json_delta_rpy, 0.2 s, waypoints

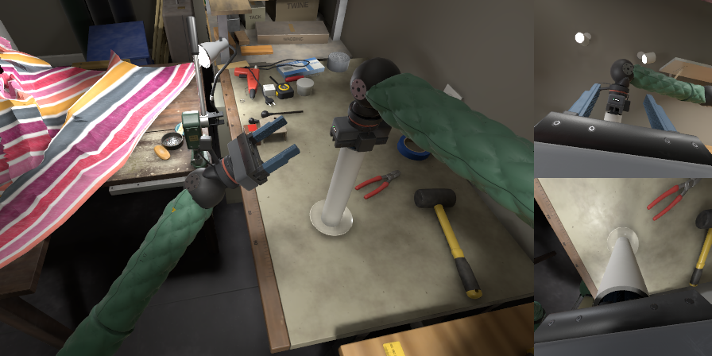R 847 70 241, 0 0 -100, 67 -75 0, 7. L 729 181 351, 61 -56 56, -68 -74 0, 77. Camera 318 -35 761, 55 34 -76, 55 -83 3

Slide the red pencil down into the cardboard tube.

{"right": {"grip": 0.09}, "left": {"position": {"x": 0.1, "y": -0.1, "z": -0.1}}}
